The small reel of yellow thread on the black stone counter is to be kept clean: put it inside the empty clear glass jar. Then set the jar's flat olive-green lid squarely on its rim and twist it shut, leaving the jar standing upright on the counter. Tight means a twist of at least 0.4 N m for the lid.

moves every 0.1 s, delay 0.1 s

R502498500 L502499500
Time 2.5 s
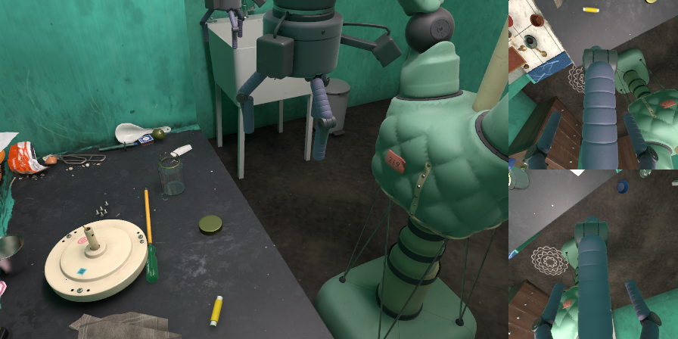C537 R481577500500600500459500591102e565491514 L513559347500600500459500591102e598499370

R501501500 L502501500
R501508500e497511499 L502508500e497512500
R501517499e497520499 L502517500e497521499
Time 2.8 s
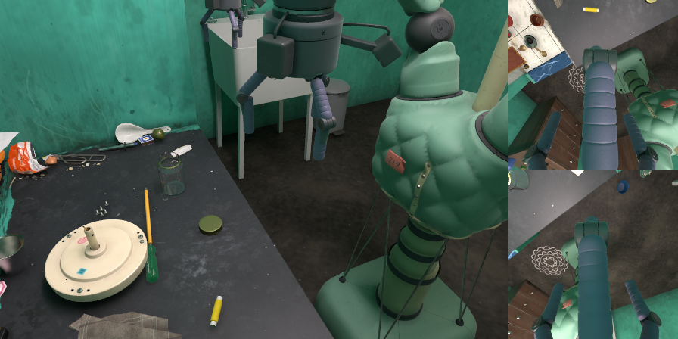C537 R481577500500600500459500591102e565491514 L513559347500600500459500591102e598499370

R502526499e497528499 L501527499e497529499
R502531499e496530499 L501532499e497531499
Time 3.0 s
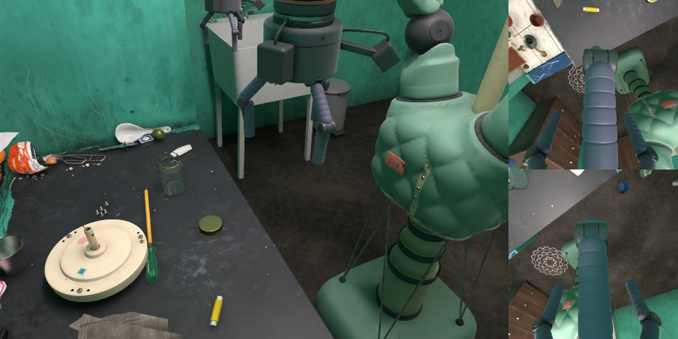C537 R481580500500600500459500591102e564493514 L513561347500600500459500591102e598502370

R501528500e497529499 L501529499e497530499
R502526500e497528499 L502526500e498529500
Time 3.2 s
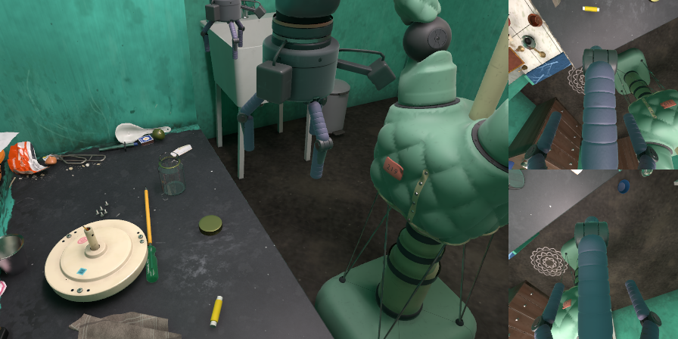C537 R481586500500600500459500591102e564498514 L513567347500600500459500591102e598506369

R502521500e498527499 L502521500e497528500
R502515500e499524499 L502515500e497526501
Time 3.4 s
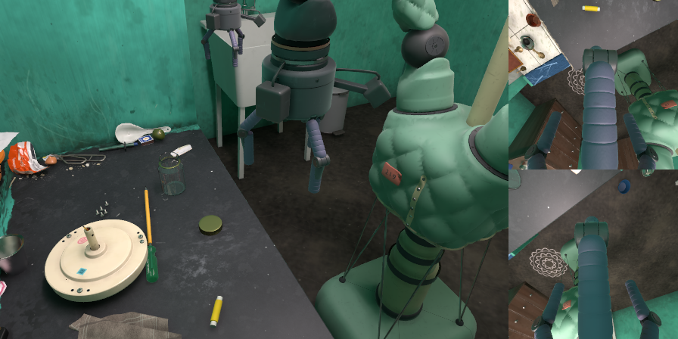C537 R481591500500600500459500591102e564503514 L513572347500600500459500591102e598511369

Le497518501
hold
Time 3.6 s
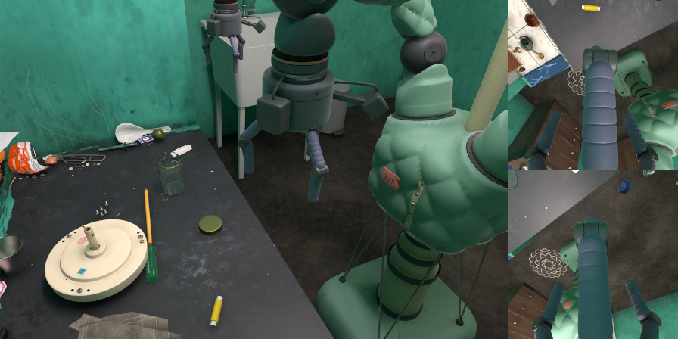C537 R481594500500600500459500591102e564507514 L513576347500600500459500591102e598515370

hold
hold
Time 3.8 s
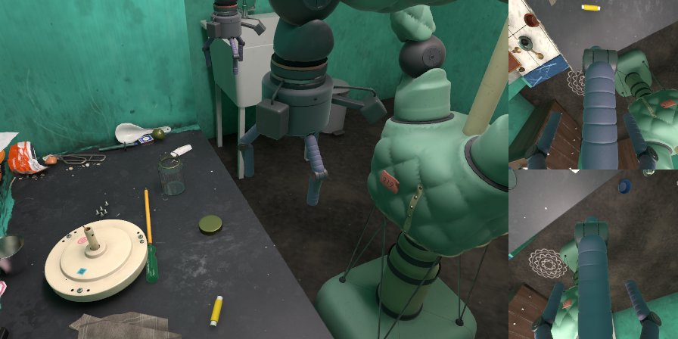C537 R481595500500600500459500591102e565508514 L513576347500600500459500591102e598517370

hold
hold
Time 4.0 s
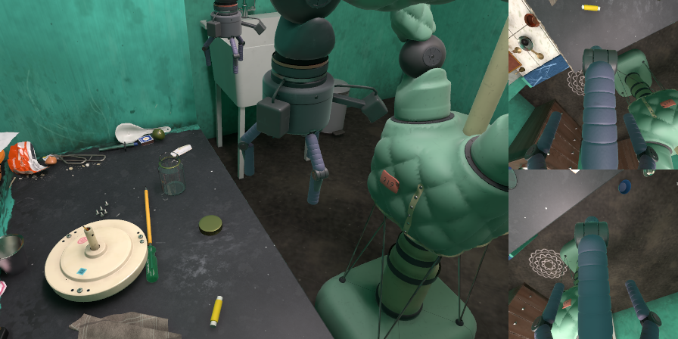C537 R481595500500600500459500591102e565508514 L513576347500600500459500591102e598517370

L495513502500498500500
L488526504500495500500
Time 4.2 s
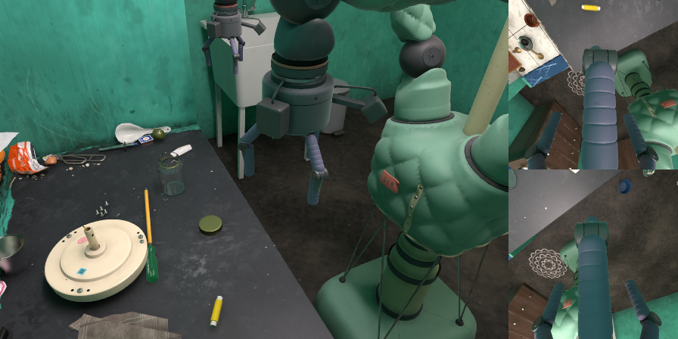C537 R481595500500600500459500591102e565508514 L513576347500600500459500591102e598517370

L480543506500492500500
L475552507500490500500
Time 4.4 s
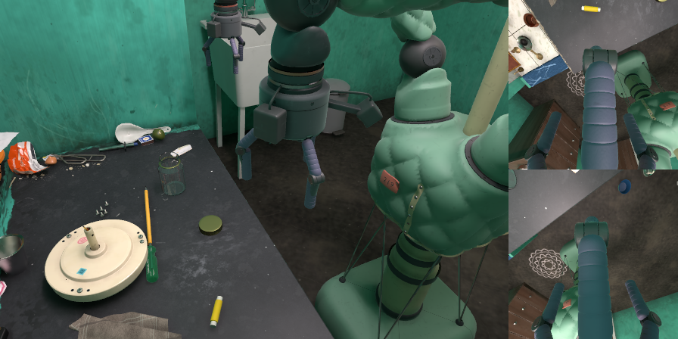C537 R481595500500600500459500591102e565508514 L511579347500600500458500591102e596518370

L472558508500489500500
L471558508500489501500
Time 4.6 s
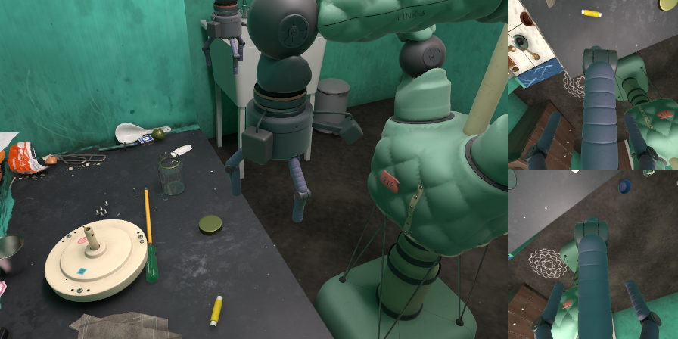C537 R481595500500600500459500591102e565508514 L507588349501600500453500588102e592522370

L472559509500489501500
L472559508500489501500
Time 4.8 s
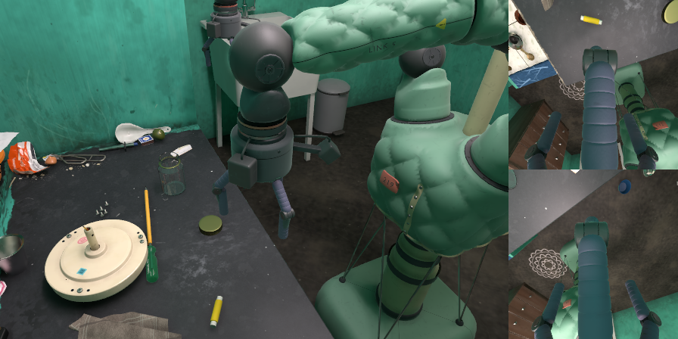C537 R481595500500600500459500591102e565508514 L502598350501600500447500585102e587528370

L472559508500489501500
L473560507500490501500
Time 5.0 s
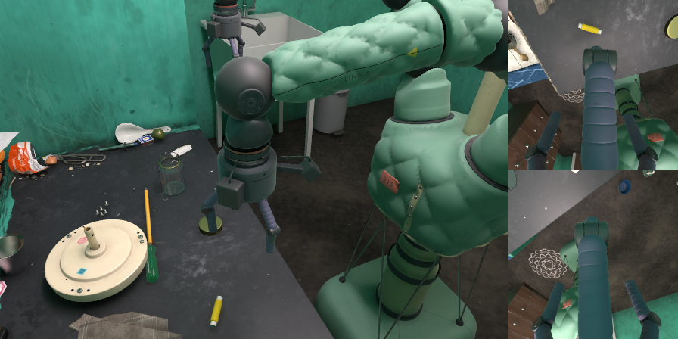C537 R481595500500600500459500591102e565508514 L497608352501600500442500581102e582535371

L475561507500490501500
L478562506499490501500
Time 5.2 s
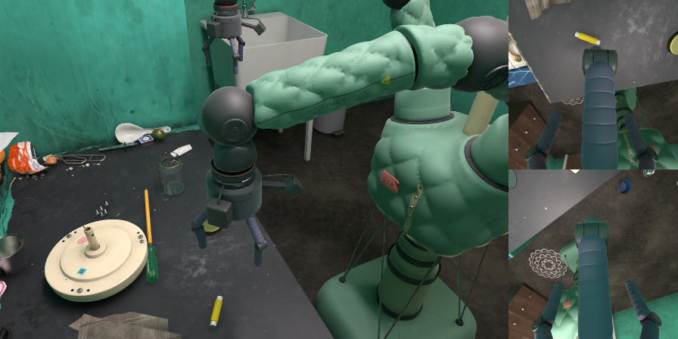C537 R481595500500600500459500591102e565508514 L492619353501600500437500577102e576543371

L481563506499489501500
L485563505500488501500
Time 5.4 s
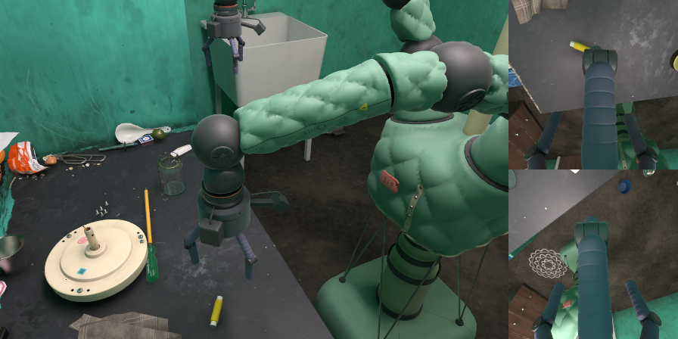C537 R481595500500600500459500591102e565508514 L487629354500600500432500573102e572551373

L490558503500489501500
L495550502500490501500
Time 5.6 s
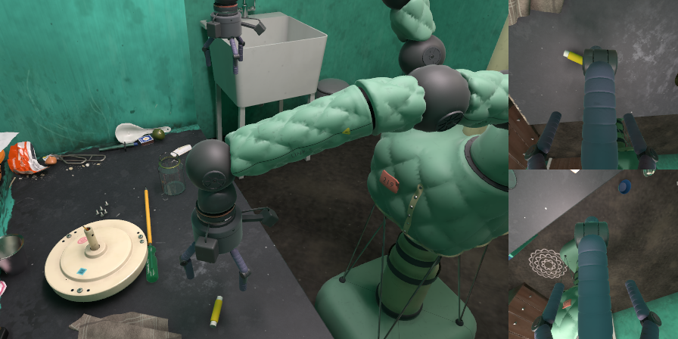C537 R481595500500600500459500591102e565508514 L484641355500600500427500569102e568560374

L498539500
L500529500
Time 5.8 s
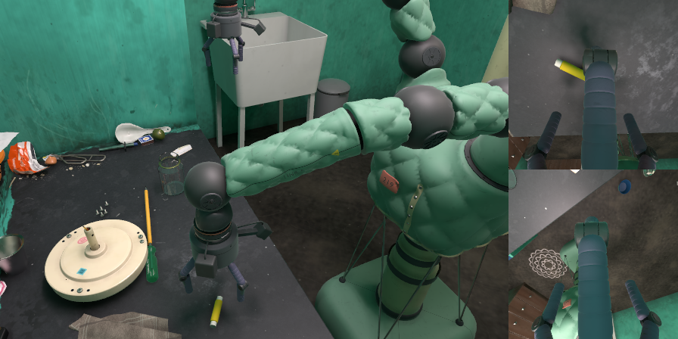C537 R481595500500600500459500591102e565508514 L483650355500600500423500564102e566568375

L502517500500499500500
hold
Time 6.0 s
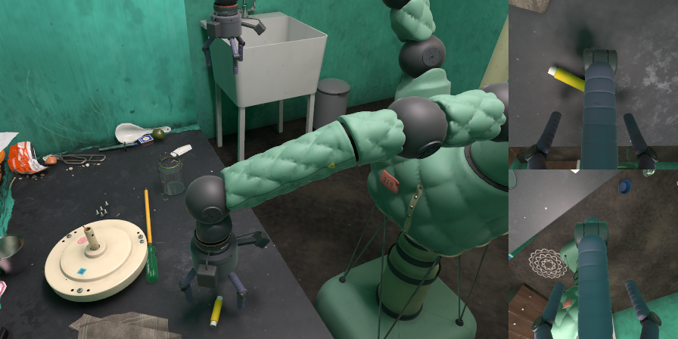C537 R481595500500600500459500591102e565508514 L482656355500600500422500562102e565572375

L502500500
hold
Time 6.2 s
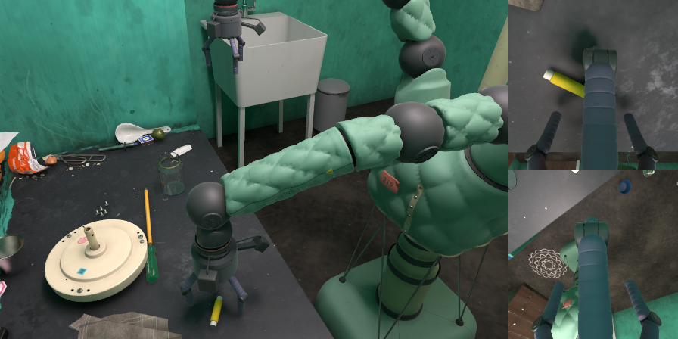C537 R481595500500600500459500591102e565508514 L482658356500600500421500562102e565574375

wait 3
L503497500
L504496500
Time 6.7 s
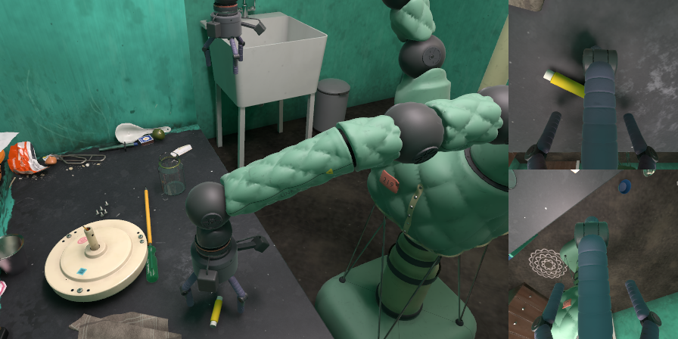C537 R481595500500600500459500591102e565508514 L482658356500600500421500562102e565574375

hold
hold
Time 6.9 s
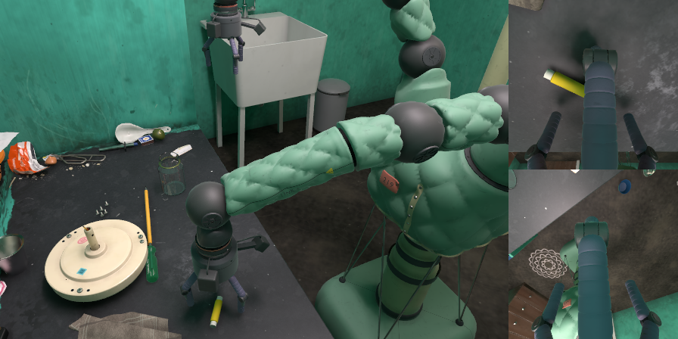C537 R481595500500600500459500591102e565508514 L483658356500600500421500562102e565573375

hold
L503499500500500500460
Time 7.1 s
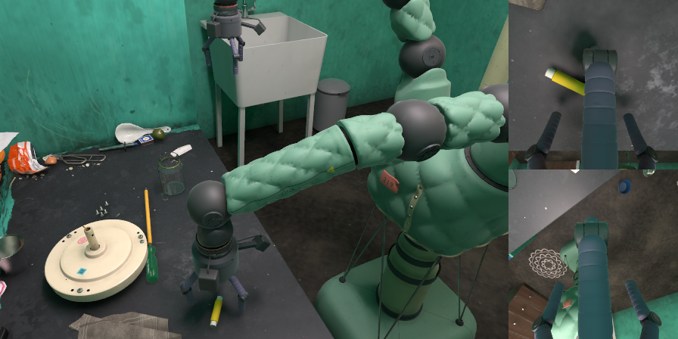C537 R481595500500600500459500591102e565508514 L483658356500600500421500562102e565573375

L503500500500500500460
L503501500500500500460
L503501500
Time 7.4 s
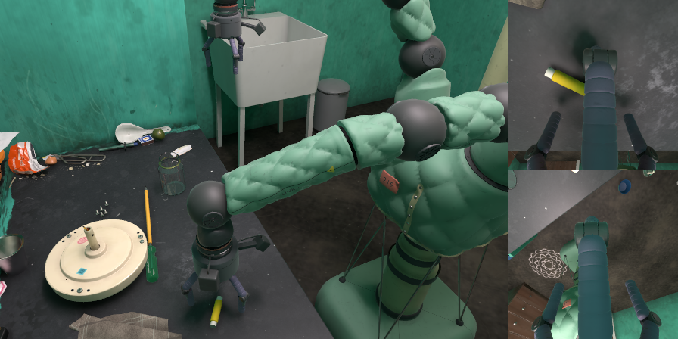C537 R481595500500600500459500591102e565508514 L483658356500600500421500562102e565573375

hold
L502499500500500500460
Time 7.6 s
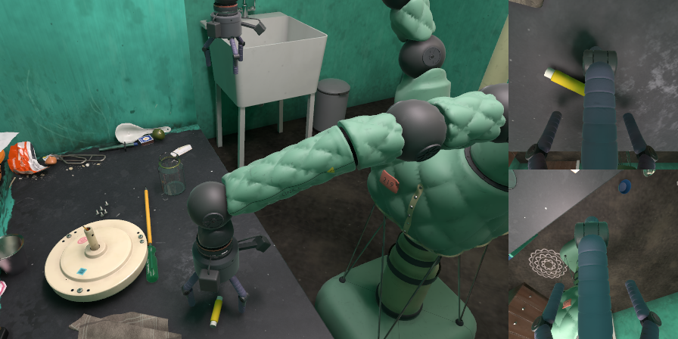C537 R481595500500600500459500591102e565508514 L483658356500600500421500562097e565573375

L502498500500500501460
L502498500500500501460
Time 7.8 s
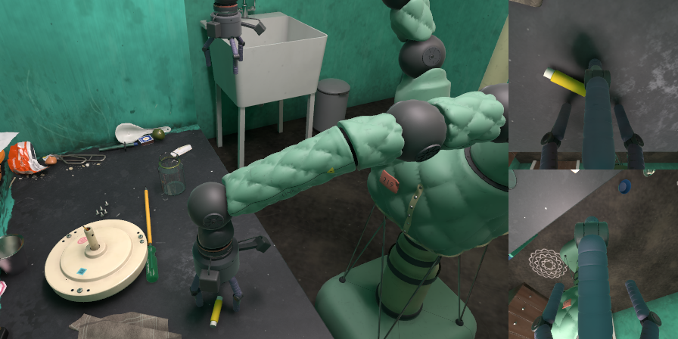C537 R481595500500600500459500591102e565508514 L483658356501600500421500562062e565573375

L502498500500500500460
L502498500500500500460
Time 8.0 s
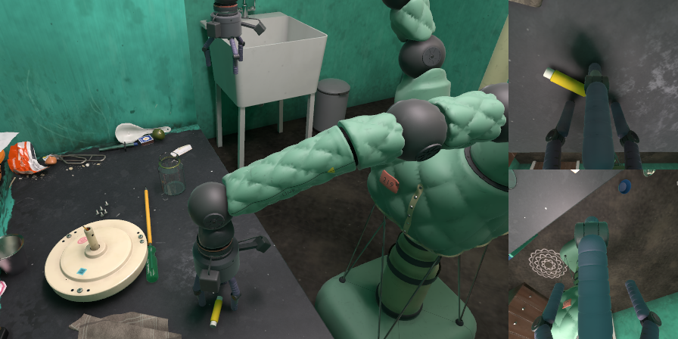C537 R481595500500600500459500591102e565508514 L483658356500600500421500562057e566572374

L502498500500500500460
L502498500500500500477
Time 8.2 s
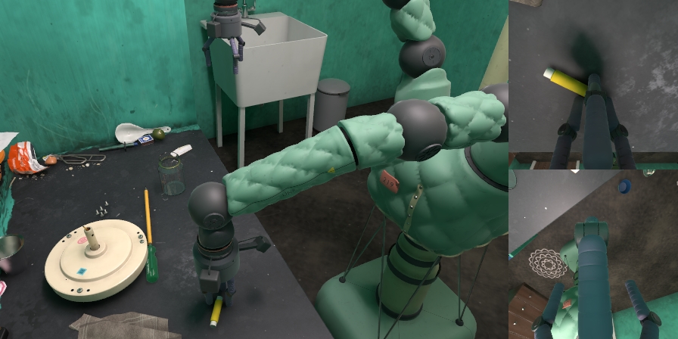C537 R481595500500600500459500591102e565508514 L483658356500600500421500562023e565573375

hold
hold
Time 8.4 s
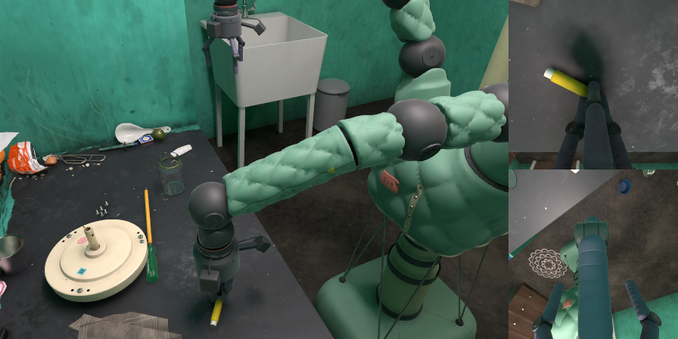C537 R481595500500600500459500591102e565508514 L483658356500600500421500562014e566572375

hold
L502497500
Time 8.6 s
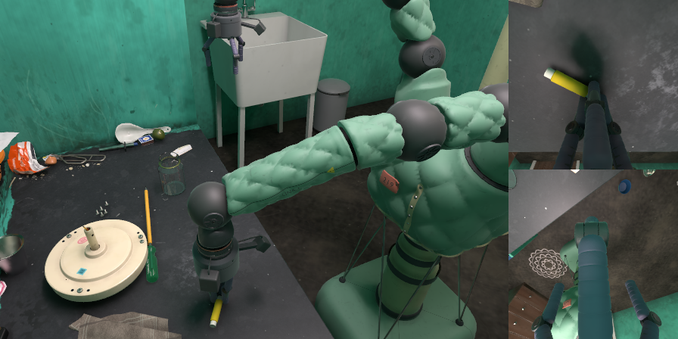C537 R481595500500600500459500591102e565508514 L483658356500600500421500562013e565573375

L502493501501499501500
L500481507507497503500
L496467514513494505500
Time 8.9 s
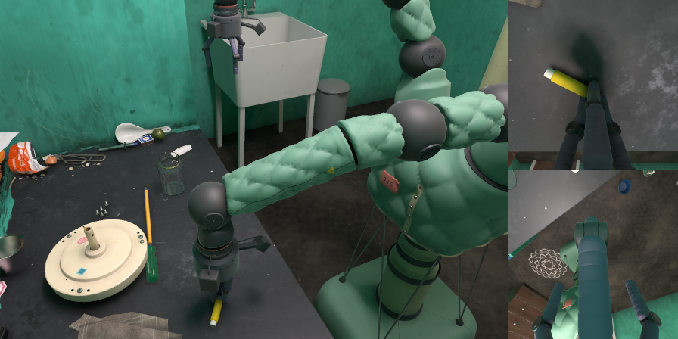C537 R481595500500600500459500591102e565508514 L483658356500600500421500561013e566572375

L491452524521490507500
L488445534526487508500
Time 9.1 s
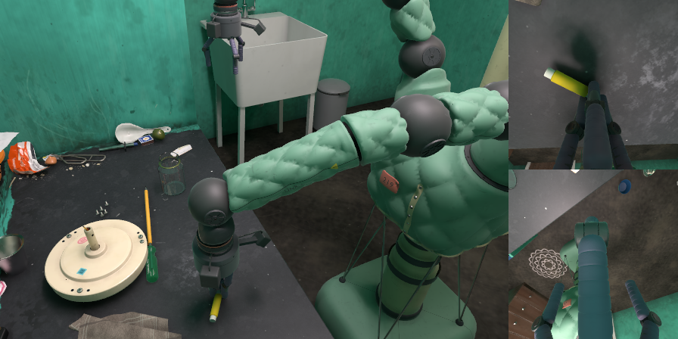C537 R481595500500600500459500591102e565508514 L482654358498600506419495559013e567569373

L484444542530485510500
L481447548531485510500
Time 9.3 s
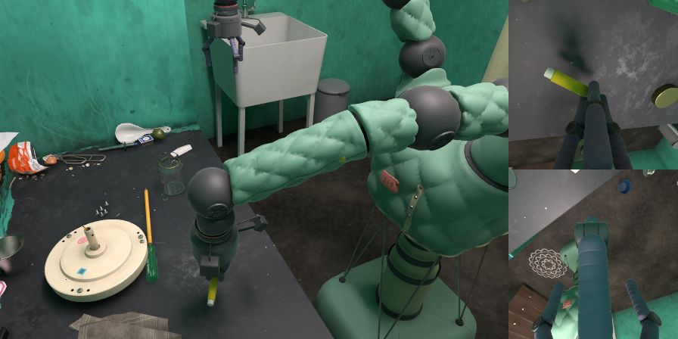C537 R481595500500600500459500591102e565508514 L480645363493598519416484552013e568565372

L478453554532485510500
L475458559531485510500
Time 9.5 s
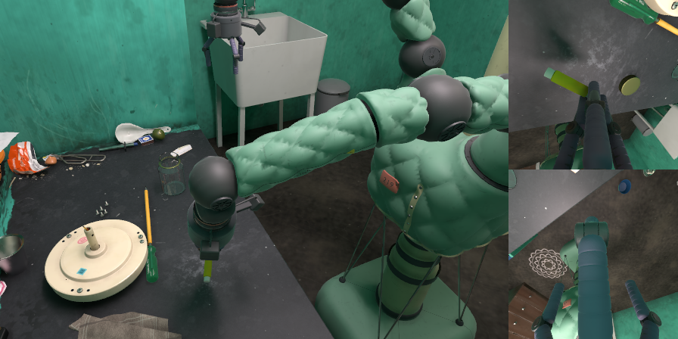C537 R481595500500600500459500591102e565508514 L477636370485593534413471540013e570560371

L474465563530486510500
L473470565529486510500
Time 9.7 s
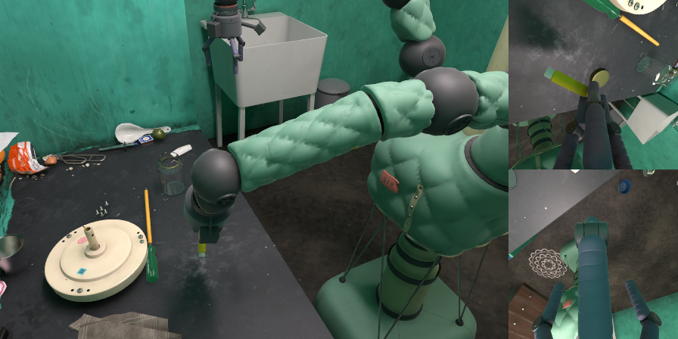C537 R481595500500600500459500591102e565508514 L473629380476584549412460526013e571557371

L473477566528486510500
L472481566528486510500
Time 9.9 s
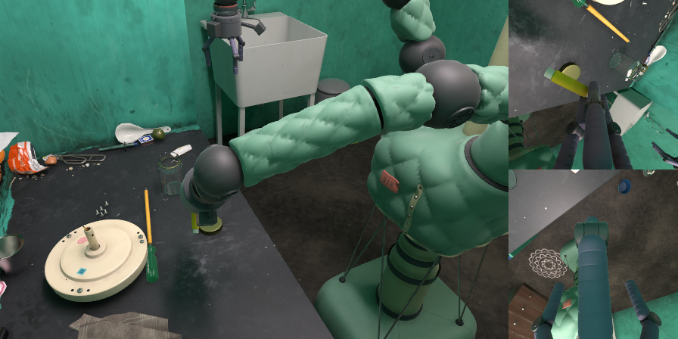C537 R481595500500600500459500591102e565508514 L468624391467574559413452512013e571555372

L471484566527486509500
L471486566527487509500
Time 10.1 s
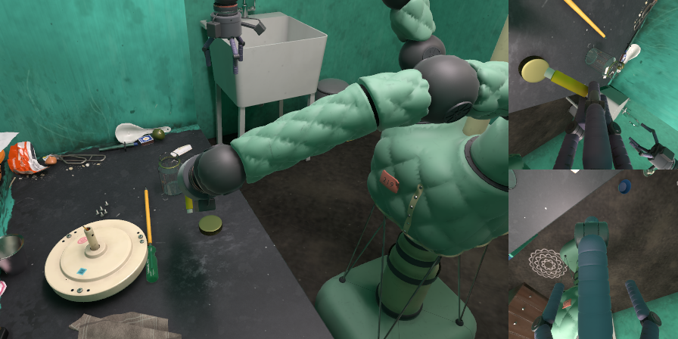C537 R481595500500600500459500591102e565508514 L463621402459561567416447497013e571555374

L472487566526487509500e487514524
L472488566525487509500
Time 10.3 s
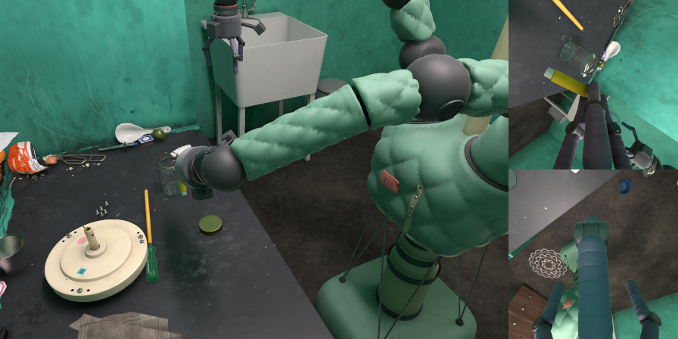C537 R481595500500600500459500591102e565508514 L458618413451548572419444482013e569556378

L473491563525487509500
L475495559524487508500
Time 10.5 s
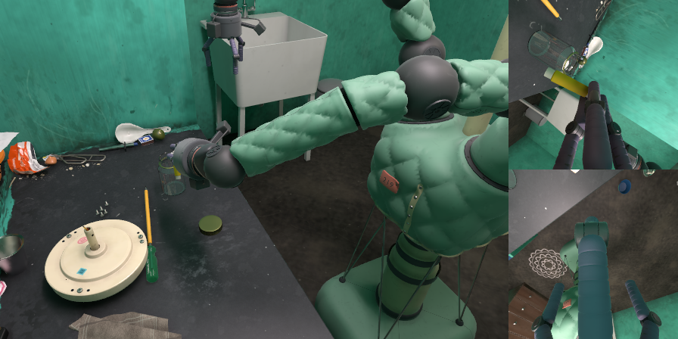C537 R481595500500600500459500591102e565508514 L453616425443535575424444468013e567558382

L480501546521489507500
L487504531517491506500
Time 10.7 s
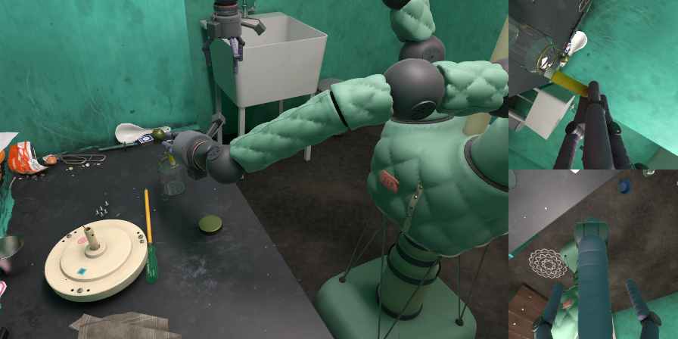C537 R481595500500600500459500591102e565508514 L448615435437522574429446455013e565562388

L494504515
hold
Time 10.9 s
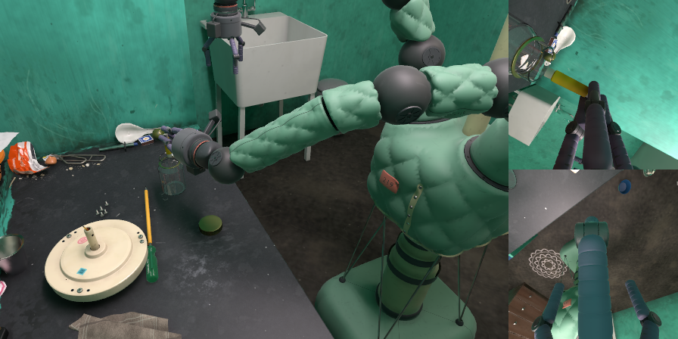C537 R481595500500600500459500591102e565508514 L445616442432512572433449446013e564566392

L501499502502499501500
hold
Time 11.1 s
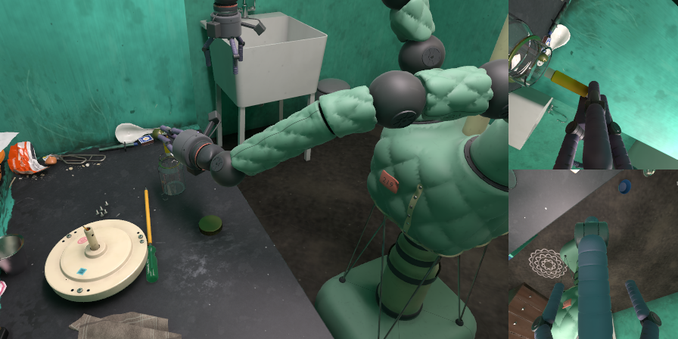C537 R481595500500600500459500591102e565508514 L444617443430508571436450442013e563568393

hold
hold
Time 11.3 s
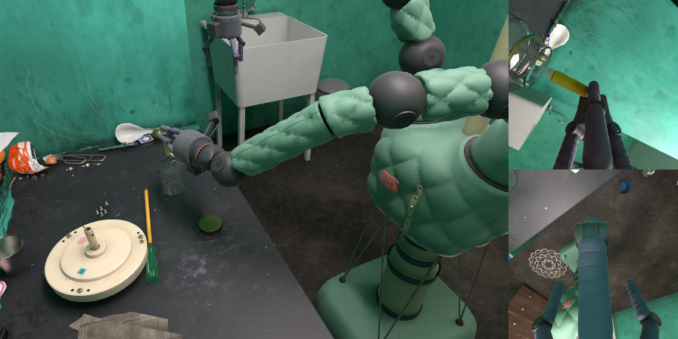C537 R481595500500600500459500591102e565508514 L444617443430507571436450442013e563569393

L502507499
L503517499
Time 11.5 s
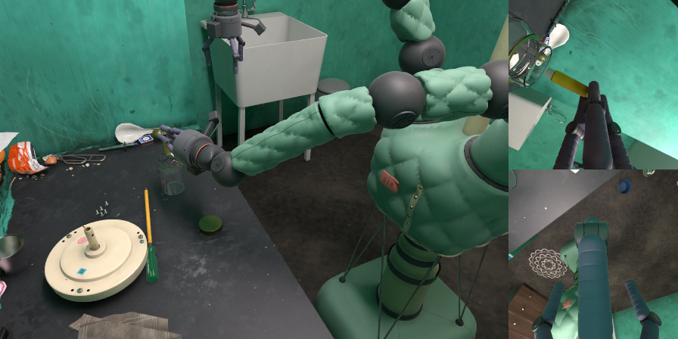C537 R481595500500600500459500591102e565508514 L444617443430507571436450442013e563569393

L503526498
L503528498
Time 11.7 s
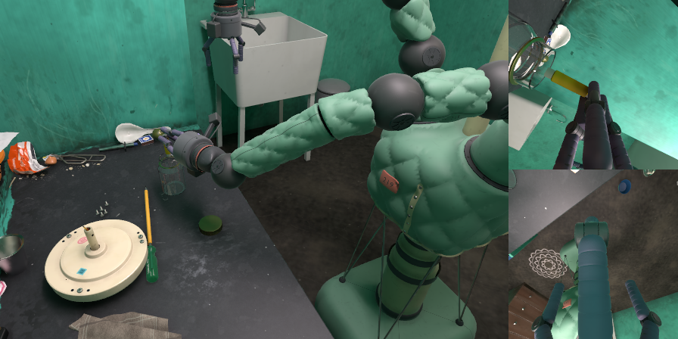C537 R481595500500600500459500591102e565508514 L444619443430507571436450442013e563570394

L503525498
L503521498
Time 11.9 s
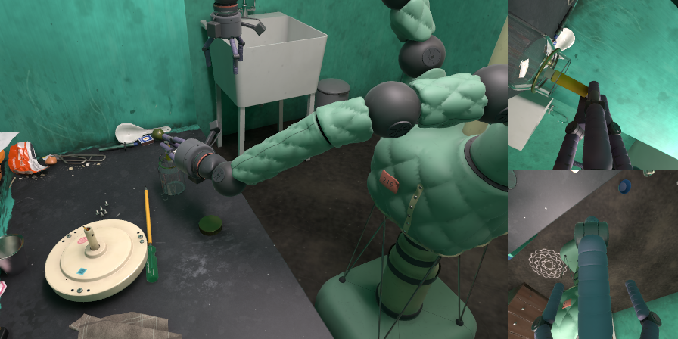C537 R481595500500600500459500591102e565508514 L444624443430507571436450442013e562574394

L503512499
L502506499
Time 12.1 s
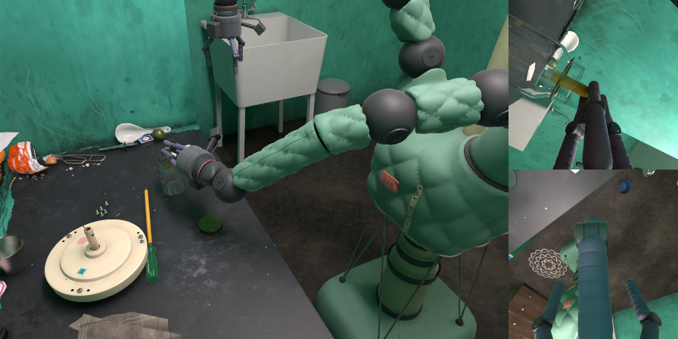C537 R481595500500600500459500591102e565508514 L445628443430507571436450442013e562578394

hold
hold
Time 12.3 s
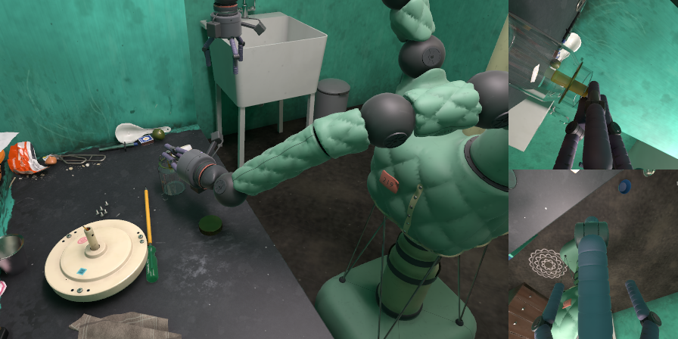C537 R481595500500600500459500591102e565508514 L445630443430507571436450442013e562579394

hold
L502498500500500500510
hold
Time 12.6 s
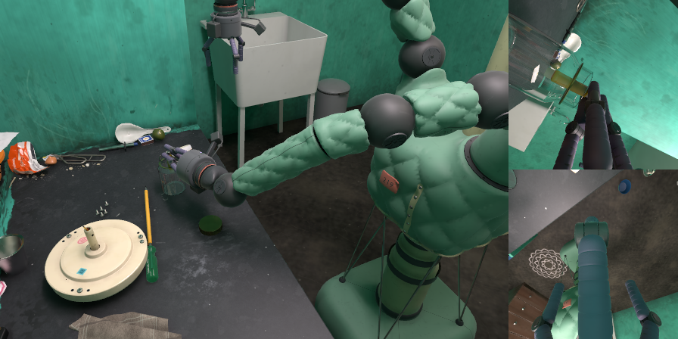C537 R481595500500600500459500591102e565508514 L445630443430507571436450442013e562579394

hold
hold
hold
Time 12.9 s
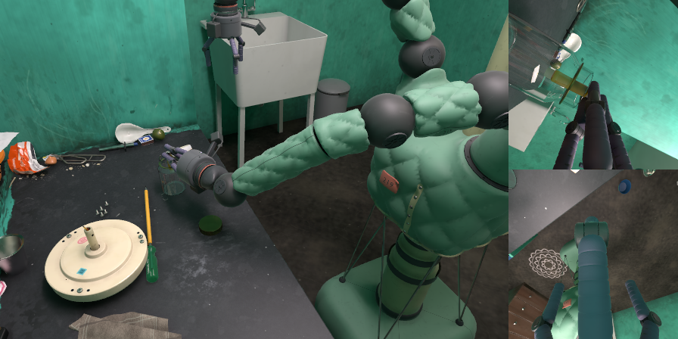C537 R481595500500600500459500591102e565508514 L445630443430507571436450442020e562579394

hold
L502496499
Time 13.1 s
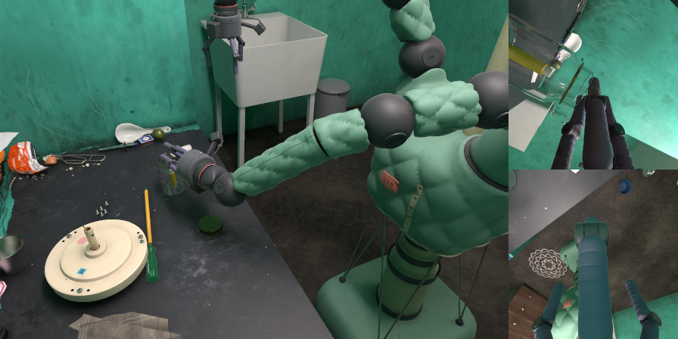C537 R481595500500600500459500591102e565508514 L445630443430507571436450442024e562579394

L503491498
L504484497
